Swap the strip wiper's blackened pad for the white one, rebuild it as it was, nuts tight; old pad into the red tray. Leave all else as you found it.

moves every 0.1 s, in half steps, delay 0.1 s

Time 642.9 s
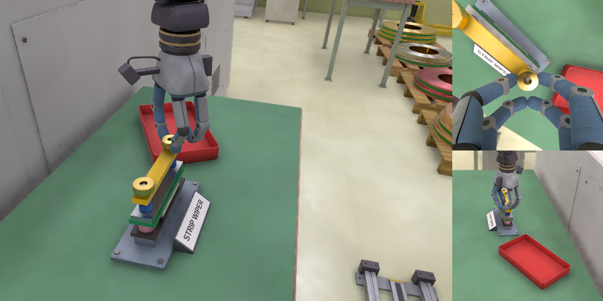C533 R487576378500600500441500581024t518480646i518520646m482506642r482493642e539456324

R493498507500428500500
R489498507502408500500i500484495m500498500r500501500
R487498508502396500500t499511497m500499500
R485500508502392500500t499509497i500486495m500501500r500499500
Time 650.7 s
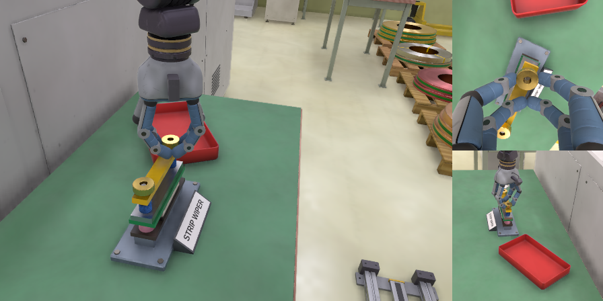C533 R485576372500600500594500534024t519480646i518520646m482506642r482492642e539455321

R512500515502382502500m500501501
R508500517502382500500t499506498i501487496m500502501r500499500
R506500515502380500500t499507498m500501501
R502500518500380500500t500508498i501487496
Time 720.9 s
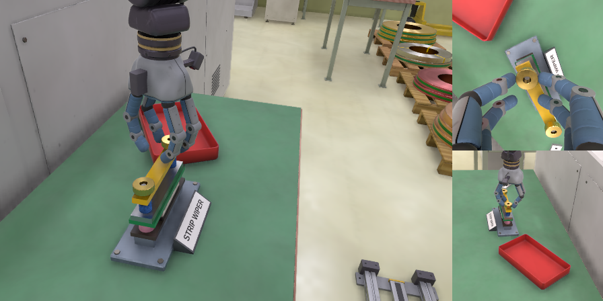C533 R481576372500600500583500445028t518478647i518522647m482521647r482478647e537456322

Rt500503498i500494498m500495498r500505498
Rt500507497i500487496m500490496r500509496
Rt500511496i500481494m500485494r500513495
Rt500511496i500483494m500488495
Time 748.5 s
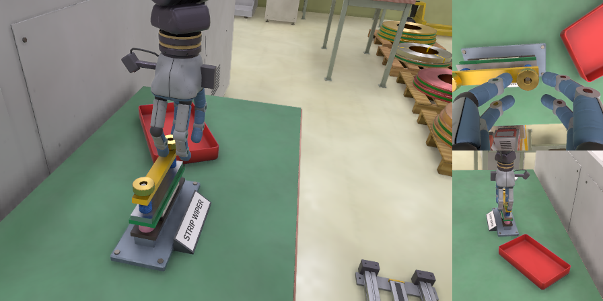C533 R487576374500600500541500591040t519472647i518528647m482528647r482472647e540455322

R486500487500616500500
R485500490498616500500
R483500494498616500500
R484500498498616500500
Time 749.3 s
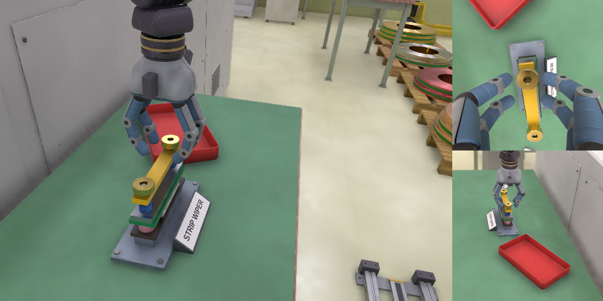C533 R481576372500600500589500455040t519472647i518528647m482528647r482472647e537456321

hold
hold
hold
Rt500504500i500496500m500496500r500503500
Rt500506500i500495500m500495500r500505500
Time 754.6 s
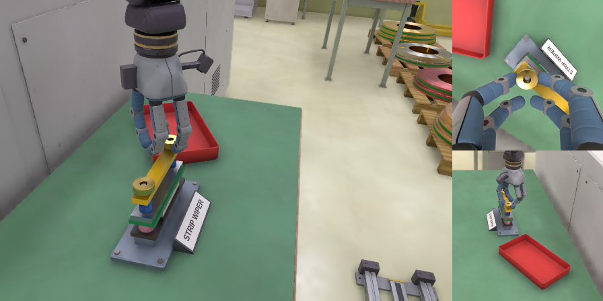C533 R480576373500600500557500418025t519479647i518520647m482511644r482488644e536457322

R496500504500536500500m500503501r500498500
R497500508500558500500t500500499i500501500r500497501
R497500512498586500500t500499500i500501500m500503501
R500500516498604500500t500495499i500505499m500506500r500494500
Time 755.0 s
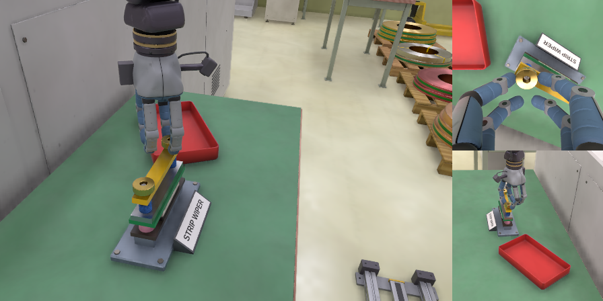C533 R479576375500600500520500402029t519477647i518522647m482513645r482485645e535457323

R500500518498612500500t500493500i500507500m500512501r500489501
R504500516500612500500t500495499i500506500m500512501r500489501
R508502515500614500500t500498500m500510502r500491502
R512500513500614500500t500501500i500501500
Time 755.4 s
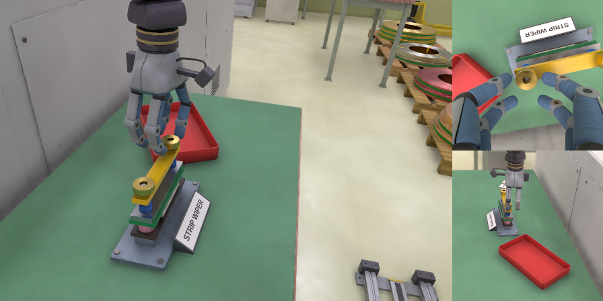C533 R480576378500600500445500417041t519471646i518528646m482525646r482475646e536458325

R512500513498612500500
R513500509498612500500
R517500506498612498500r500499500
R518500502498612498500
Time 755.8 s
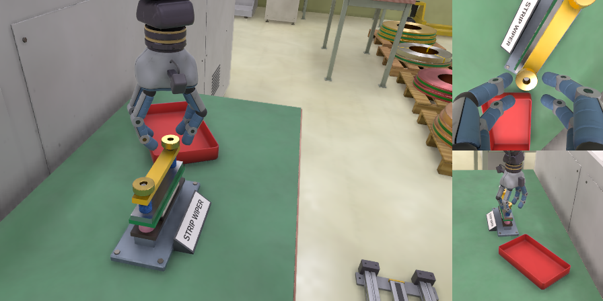C533 R482576380500600500402500481040t519472647i518528646m482527647r482473646e537458326

R518500500500612500500
R516500496500614500500
R515500492500614500500
R513502490498612500500
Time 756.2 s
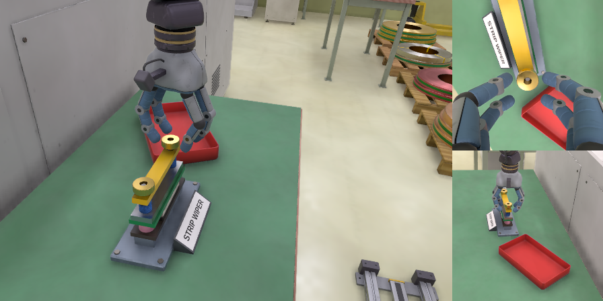C533 R486576379500600500417500556040t519472647i518528646m482527647r482472646e539457325

R511500487498612500500
R507500489498590500500
R503500494500548500500
hold
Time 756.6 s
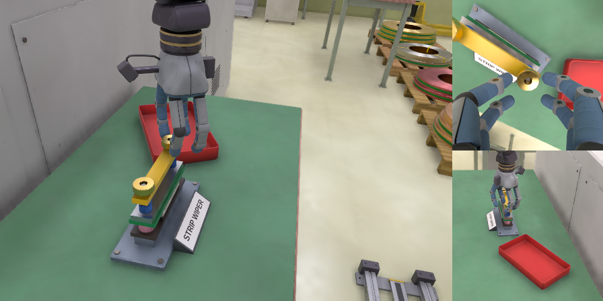C533 R487576377500600500464500593040t519472647i518528646m482527647r482472646e540456324

hold
hold
Rt500504500i500497500m500496500r500503500
Rt500505500i500493500m500495500r500507500
Rt500505500i500490500m500495500r500505500
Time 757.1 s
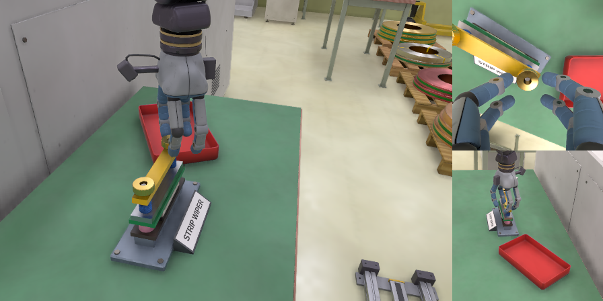C533 R487576377500600500464500593035t519475647i518526646m482525647r482474646e540456324

Rt500505500i500495500m500495500r500505500
Rt500505500i500495500m500495500r500505500
Rt500501499i500497499m500497499r500502499
Rt500504498i500491497m500494498r500506498
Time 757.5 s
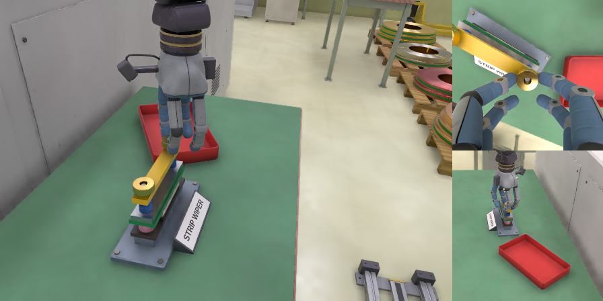C533 R487576377500600500464500593027t519479647i518522647m482520647r482480646e540456324

Rt500507497i500486495m500490496r500510496
R500500500500494500500t500508498
R500498502500486500500t500509498i500486496m500492498r500508498
R498498504500468500500m500496499
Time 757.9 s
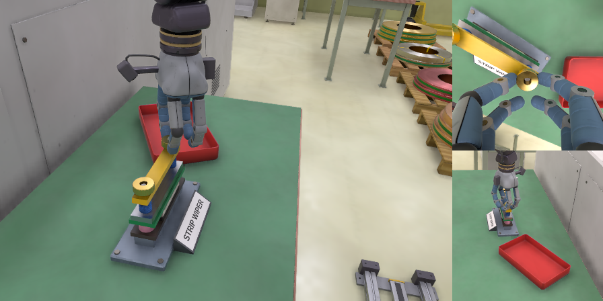C533 R487576378500600500460500592025t519479646i518520646m482510643r482489643e540456324

R497500506500450500500t500509497i500485495m500497499r500503499
R493500509500426500500t499510496i500484494m500497499r500503499
R489500509502404500500t499511496i500483494m500497499r500503499
R487500508502390500500
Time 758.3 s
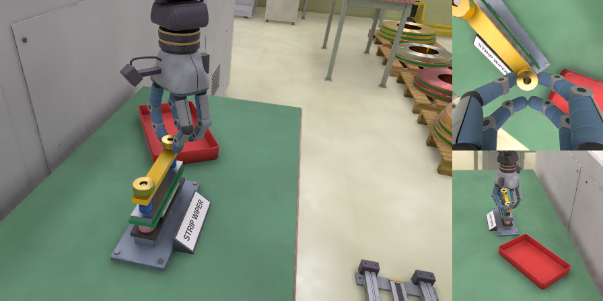C533 R486576379500600500422500563024t519480646i518520646m482507642r482492642e539457325

R485498506502384500500
R485498506500382500500t499509497i500485495m500499500r500501500
R482500500500382500500
R482500500502382502500i500486495m500501500r500499500
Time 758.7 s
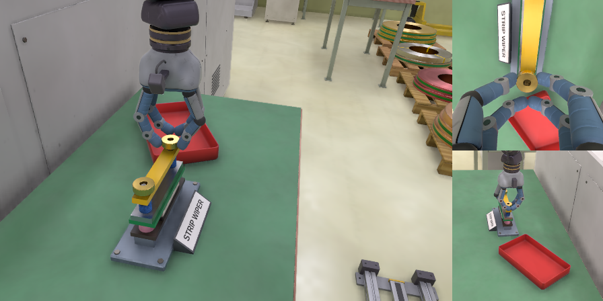C533 R483576379500600499401500487023t519480646i518519646m482507642r482493642e537458326

R484500498502382502500t499508497i500487495
R485498494502384502500i500489496m500502500r500498500
R485498492502384500500
R490500485502384500500t499510497i500485495m500498500r500501500
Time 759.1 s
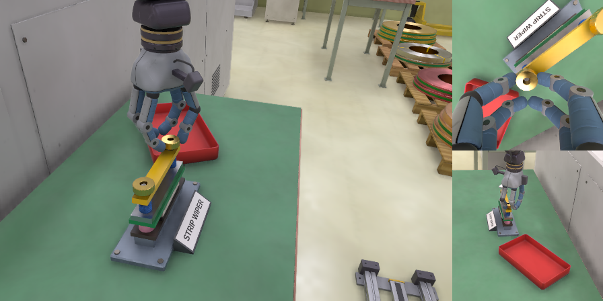C533 R480576379500600500433500425024t519479646i518520646m482508642r482491642e536458325

R492500485500382500500t499511496i501484494m500496499r500503499
R498500482500382500500t499510497i501486496m500499500r500501500
R500500482500382500500t499511496i501484494m500498499r500502499
R498500484502396502500i501484494r500502499
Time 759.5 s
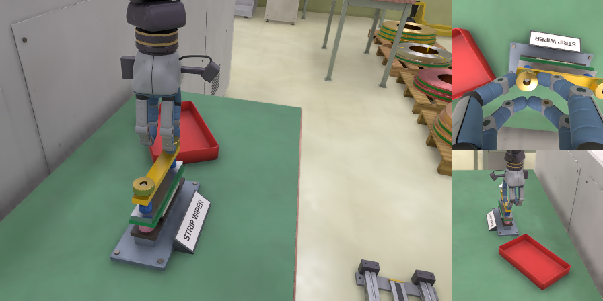C533 R479576376500600500509500400024t519479646i518519646m482507642r482492642e535458324

R503500488500416500500
R505500491500444500500t500512496i501484494
R504500498500474500500
hold
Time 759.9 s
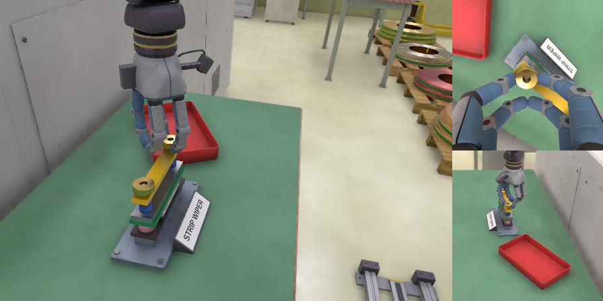C533 R480576373500600500558500418024t519479646i518519646m482507642r482493642e536457322

hold
R500500502500504500500t500506498i500492497
R500500502500512500500t499500500i500499500m500499500r500501500
R498500504500528500500t500499500i500501500m500501500r500499500
R497500506500546500500t500499500
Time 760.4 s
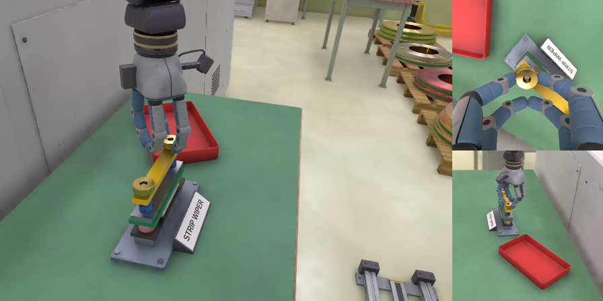C533 R479576373500600500553500415026t519478647i518520646m482507642r482492642e536457322

R497500510500574500500t500499500i500501500m500502500r500498500
R498500514498598500500m500502500r500498500
R500500518498612500500t500495500i500504500m500506501r500494501
R502500518498616500500t500492500i500506500m500515503r500486503
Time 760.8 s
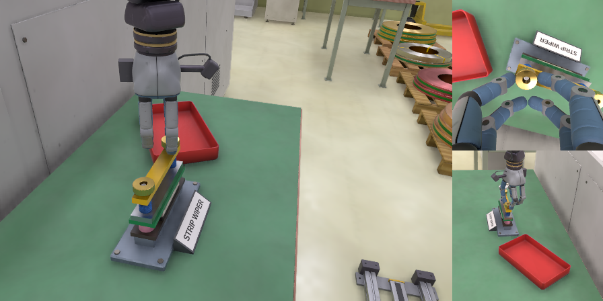C533 R479576376500600500500500400029t519477647i518522647m482509642r482491642e535458324

R506500515500616500500t500494500i500506500m500516504r500485504
R510502515500616498500t500498500m500514503r500487503
R514500513498616498500t500502500r500492502
R515500510498616500500m500504501
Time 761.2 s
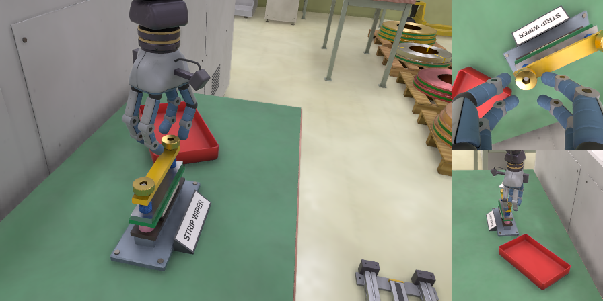C533 R480576379500600500427500432041t519470647i518528647m482525646r482476646e536458326

R515500506500616500500
R517502504500616500500
R518500500500616500500m500501500r500499500
R518498496498616500500
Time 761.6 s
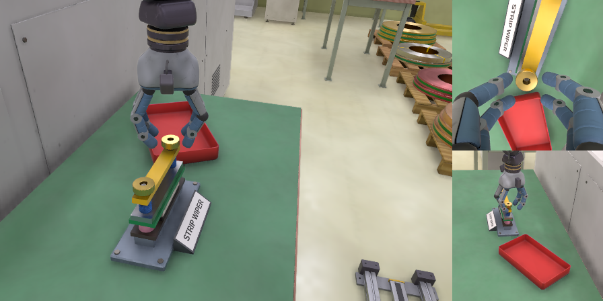C533 R484576380500600500400500506040t519472647i518528647m482527647r482473646e538457325

R515500492498616500500
R515500490498616500500
R511500489500616500500
R508500485500616498500
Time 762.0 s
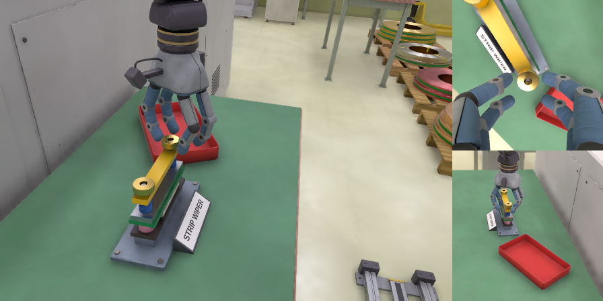C533 R487576379499600500436500577040t519472647i518528647m482528647r482472646e540456324

R506502483498616498500
R502500482498616500500
R498500482500616500500
R496500482500616500500
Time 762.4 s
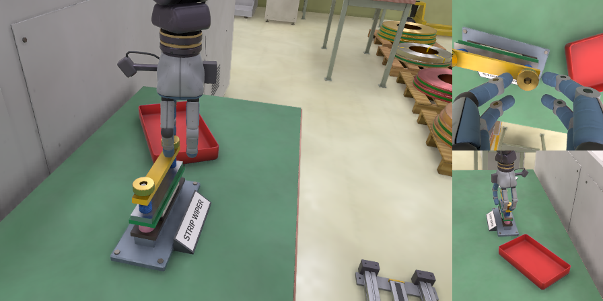C533 R488576375500600500512500599040t519472647i518528647m482528647r482472646e540455322

R492500485498616500500
R488500487498616500500
R485500490498616500500
R485500492500616500500
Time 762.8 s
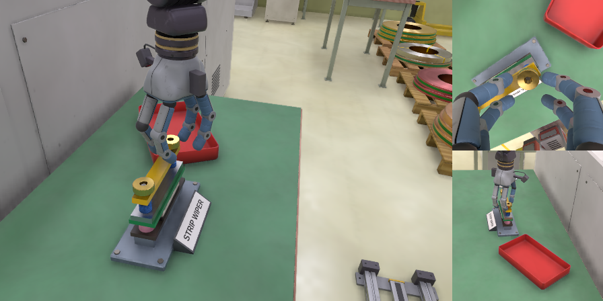C533 R486576372500600500580500560040t519472647i518528647m482528647r482472646e539455321

R483500496500616500500
R484500498498616498500
R482500502498616500500
R484500504500608500500
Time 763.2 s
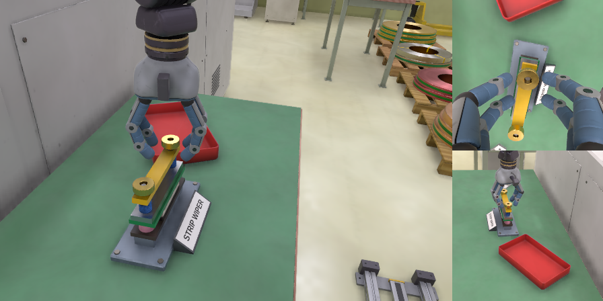C533 R483576371500600500599500483040t519472647i518528647m482528647r482472646e538456321

R490500503500570500500
R496502500500530500500
hold
hold
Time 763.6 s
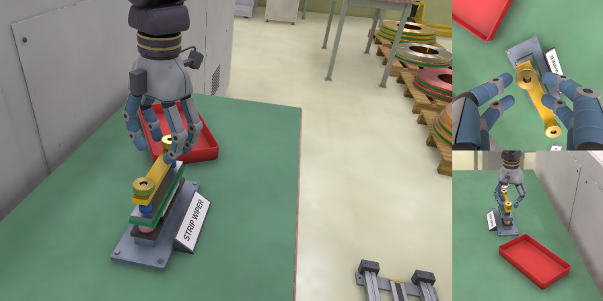C533 R481576372500600501583501444040t519472647i518528647m482528647r482472646e537456321

Rt500502500i500498500m500498500r500501500
Rt500505500i500495500m500495500r500505500
Rt500505500
Rt500505500i500495500m500495500r500505500
Rt500505500i500495500m500495500r500505500
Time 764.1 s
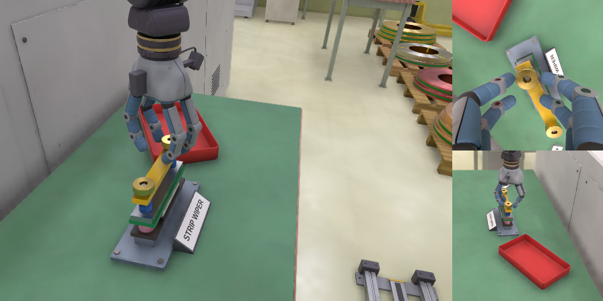C533 R481576372500600501583501444031t519477647i518524647m482524647r482476646e537456321

Rt500505500i500495500m500495500r500505500
Rt500502499i500498499m500498499r500502499
Rt500506497i500492497m500493497r500507497
Rt500510495i500485494m500488495r500512495
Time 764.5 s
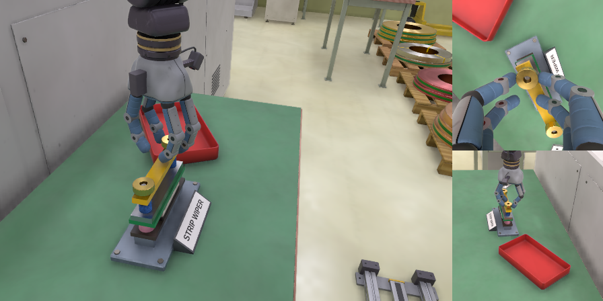C533 R481576372500600501583501445027t519479647i518522647m482519646r482481646e537456321

Rt500512496i500484494m500486495r500513495
R500498500500498500500t500512496i500484495r500510497
R502498500500490500500i500484495r500505499
R504498500500478500500m500498500r500502500
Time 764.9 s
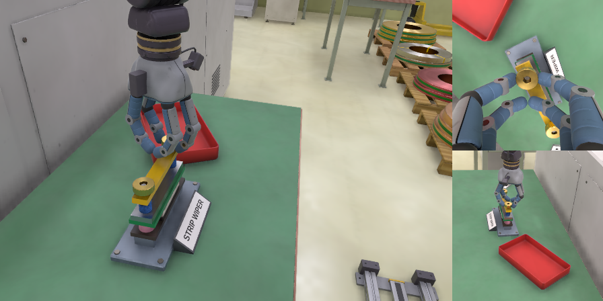C533 R481577372500600500584500446024t519480646i518520646m482507641r482493641e537456321

R506498497500460500500
R510498497500440500500
R514498498500414500500
R516498500502394500500
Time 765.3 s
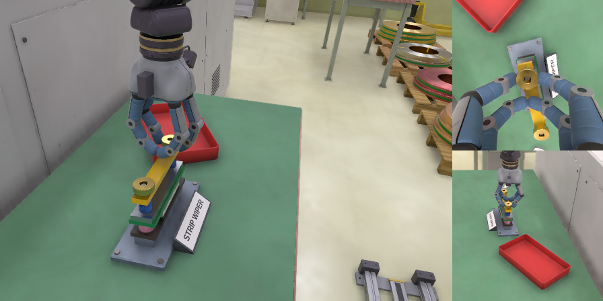C533 R482576371500600500597500475024t519480646i518520646m482507642r482493642e538455321

R516500502502382500500
R516500502502380500500
R515500508500380500500t499510497i500486495m500501500r500499500
R513500511500382500500i500484494m500499499r500501499
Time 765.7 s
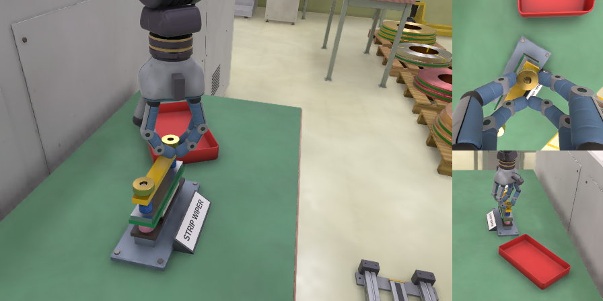C533 R485576372500600500590500544024t520480646i518520646m482507642r482493642e539455321

R510500515500382502500r500501500
R508500515502380500500i501485495m500499500r500501500
R506500515502380500500i501486495m500500501
R500500518502380500500t499509497i501486495m500501500r500499500
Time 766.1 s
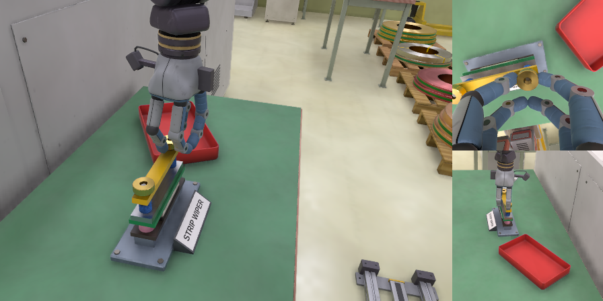C533 R488576375500600500519500598024t519480646i518521646m482507642r482492642e540455322

R498500516500380500500i501486495m500501500
R494500517500380500500t499508497i501488496m500502500r500498501
R489500513500382500500i501487496
R491500513502382500500i501487496m500500501r500500501
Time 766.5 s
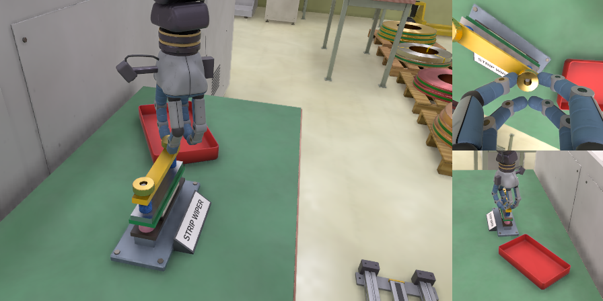C533 R486576378500600500440500580024t519480646i518520646m482508642r482491642e539456324

R485500510502380500500t499510496i501485495m500498499r500502499
R483500508502380500500i501484495m500497499
R482500504500380500500t499510497i501485495m500498499
R482498500500382500500t499509497i501487495m500501500r500499500
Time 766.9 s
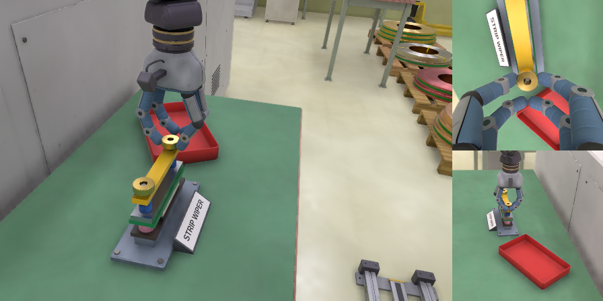C533 R484576380500600500402500521024t519480646i518520646m482508642r482492642e538457325

R482498498502382502500t499510497i501486495m500499500r500501500
R483500492502380502500i501486495
R485500490502380502500i501486495
R487500489500380500500t499511496i501487495
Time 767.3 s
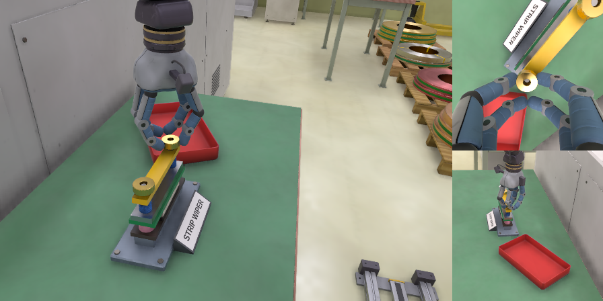C533 R480576379500600500425500434024t519479647i518519646m482507642r482492642e536458325

R492500485500382500500t499510496i501489496m500502500r500499500
R492500485502382500500i501488496m500501500
R498500480502382500500i501488496
R500500482500384502500t499511496i501485495m500498499r500501499
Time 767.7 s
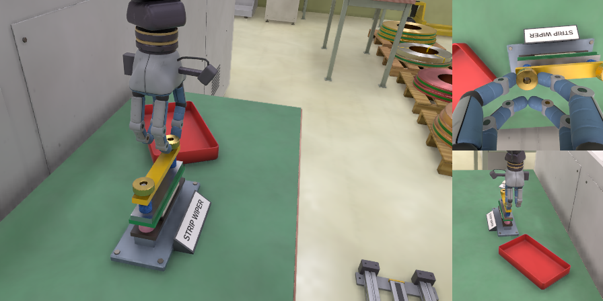C533 R479576376500600500498500400024t519480646i518520646m482508642r482492642e535458324

R502500484500402500500t500510497i501487496m500499500r500501500
R505500489500428500500t500509498i501489497m500501501r500499501
R501500492500460500500t499511497i501487496m500500501r500500501
Rt499509497i501489496m500501500r500499500
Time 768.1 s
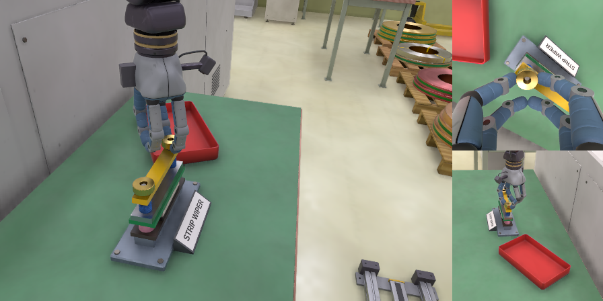C533 R479576373500600500556500417024t519480647i518520646m482508643r482492643e536457322

Rt499507498i501491498m500503501r500497501
Ri501491498
R500500500t500506498i501493498m500502500r500498500
R500500500500506500500t500502499i500498499m500499499r500501499
R498500502500514500500t500500499i500500499m500498499r500502499
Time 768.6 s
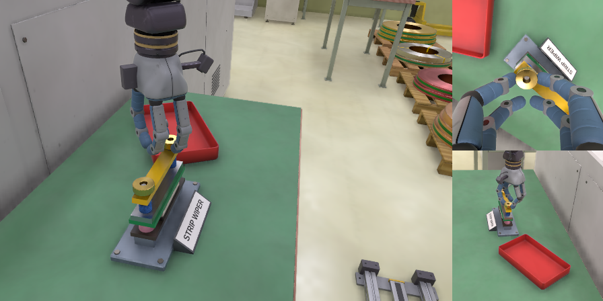C533 R480576373500600500558500418025t519479647i518520646m482510643r482489643e536457322

R498500504500528500500t500499500i500501500m500499500r500501500
R497500506500544500500i500501500
R497500510500568500500t500499500i500501500m500501500r500499500
R498500514500590500500t500498500i500503500m500503500r500497500
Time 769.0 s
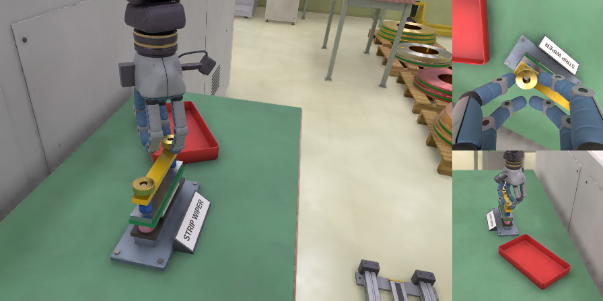C533 R479576374500600500536500407028t519477647i518521646m482509643r482490643e536457323

R500500516498602500500t500494500i500507500m500511502r500489502
R500500516498604500500t500494500i500507500m500515503r500485503
R504500516498604500500t500497500i500505500m500514503r500486503
R508500513500604500500i500501500m500510502r500491502
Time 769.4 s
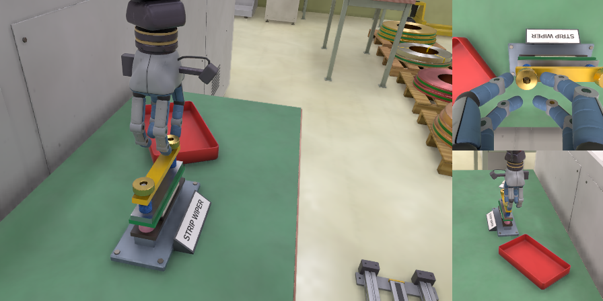C533 R479576377500600500468500405040t519471647i518527646m482520645r482480645e535458325

R512500513500606500500r500495501
R511502511500606498500
R513500509498604498500
R515500504498604500500m500501500r500499500
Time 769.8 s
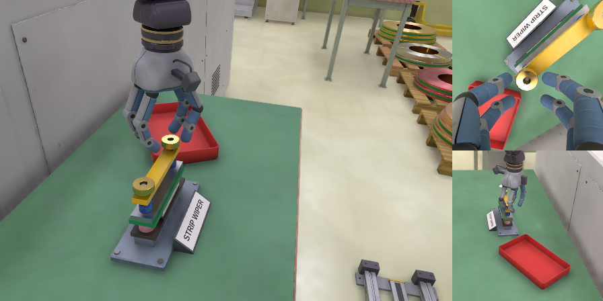C533 R481576380500600500412500452040t519472647i518528646m482527646r482473646e536458326

R516500502500604500500
R516502500500604500500
R516500498500604500500
R515498494498606500500
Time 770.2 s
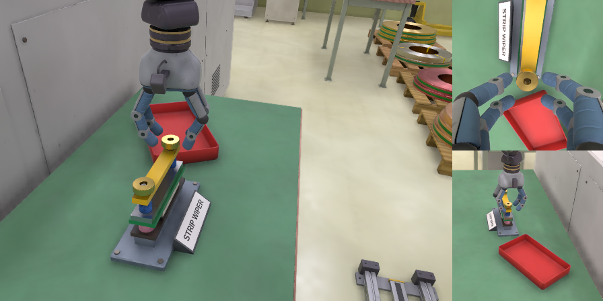C533 R484576380500600500403500523040t519472647i518528646m482528646r482472646e538457325

R513500490498606500500
R511500491500598500500
R505500493500564500500
hold
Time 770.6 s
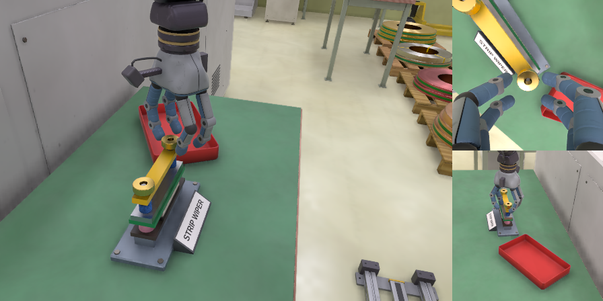C533 R487576378500600500440499580040t519472647i518528646m482528646r482472646e540456324

hold
hold
Rt500503499i500499500m500499500r500501500
Rt500506499i500495500m500495500r500505500
Ri500492500m500492500r500508500
